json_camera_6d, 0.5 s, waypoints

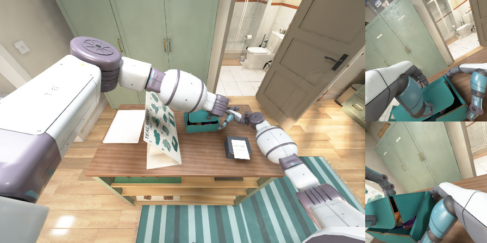R 228 -12 913, -86 39 32, -8 -72 69, 119, tips 21 -21 147, 29 142 146, 5 141 148. L 151 -57 812, -3 50 86, 11 86 -50, 55, tips 21 -20 153, 30 -95 154, 5 -96 155. Base. Head 0 47. Camera 1547, 0 -68 -73
{"right": {"position": [0.228, -0.012, 0.913], "rotation": [-0.497, -0.569, -0.656, -0.076, -0.724, 0.686], "gripper": 0.119, "thumb": [0.021, -0.021, 0.147], "index": [0.029, 0.142, 0.146], "middle": [0.005, 0.141, 0.148]}, "left": {"position": [0.151, -0.057, 0.812], "rotation": [0.993, -0.084, 0.078, 0.112, 0.860, -0.498], "gripper": 0.055, "thumb": [0.021, -0.020, 0.153], "index": [0.030, -0.095, 0.154], "middle": [0.005, -0.096, 0.155]}, "base": [0.000, 0.000, 0.000], "head": [0.001, 0.821]}

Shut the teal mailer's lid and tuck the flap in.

{"right": {"position": [0.229, -0.012, 0.913], "rotation": [-0.498, -0.569, -0.654, -0.076, -0.723, 0.687], "gripper": 0.119, "thumb": [0.023, -0.013, 0.149], "index": [0.030, 0.138, 0.148], "middle": [0.005, 0.137, 0.149]}, "left": {"position": [0.151, -0.050, 0.826], "rotation": [0.993, -0.080, 0.082, 0.110, 0.876, -0.469], "gripper": 0.051, "thumb": [0.022, -0.024, 0.154], "index": [0.030, -0.095, 0.154], "middle": [0.005, -0.095, 0.155]}, "base": [0.000, 0.000, 0.000], "head": [0.000, 0.821]}
